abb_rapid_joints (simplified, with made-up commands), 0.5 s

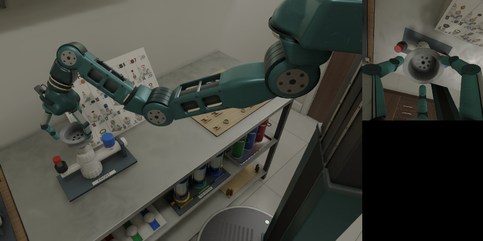R joints -4 57 72 25 -97 148, 657 84 237, -1 -1 -100, -69 -72 1, 90, tips 0 -54 152, 45 26 152, -47 27 153. Torso joints 654. Base. Camera 171 529 783, 21 -70 -68, -96 -27 -2
MoveAbsJ [-3.8,56.8,71.8,25.4,-96.7,148.1], v10, fine, tool0;
g_MoveTo 90.2;
Set_thumb [0.0,-53.5,152.2];
Set_index [45.5,26.3,152.4];
Set_middle [-47.0,27.1,153.2];
Set_torso [654.4];
Set_base [0.0,0.0,0.0];

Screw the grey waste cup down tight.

MoveAbsJ [-1.4,69.7,40.7,42.8,-110.7,97.2], v300, fine, tool0;
Set_thumb [0.0,-53.1,152.3];
Set_index [46.2,26.2,152.4];
Set_middle [-46.5,26.5,152.3];
